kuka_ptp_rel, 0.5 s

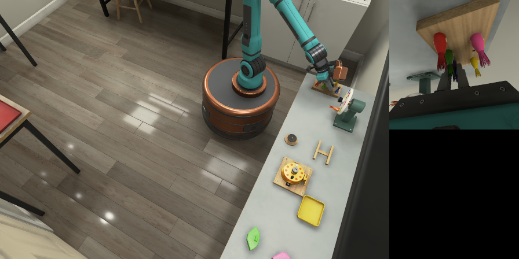R joints 27 -17 134 30 27 -43, 544 -185 844, 65 -7 -75, 11 99 0, 14. Base. Camera 330 -1342 1952, -26 46 -85, 89 45 -3

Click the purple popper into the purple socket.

PTP_REL {A1 3.00, A2 -0.60, A3 -1.39, A4 3.34, A5 0.54, A6 24.57}
GRIP(0.0)
